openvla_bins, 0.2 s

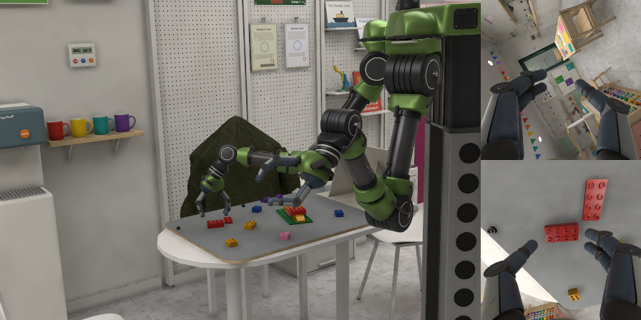R -102 204 2121, 5 98 20, 98 -8 19, 73, tips 0 -45 145, 12 44 146, -12 44 146. L 62 63 1217, -91 38 -19, 41 88 -22, 43, tips 0 30 145, 12 -29 146, -12 -29 146. Base. Camera 1422, -4 -98 -20

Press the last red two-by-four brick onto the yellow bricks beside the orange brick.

129 135 130 129 129 129 136 128 132 128 128 125 128 128 125 128 128 128 128 128 128 128 87 128 128 128 128 128 128 128 128 128 128 128 128
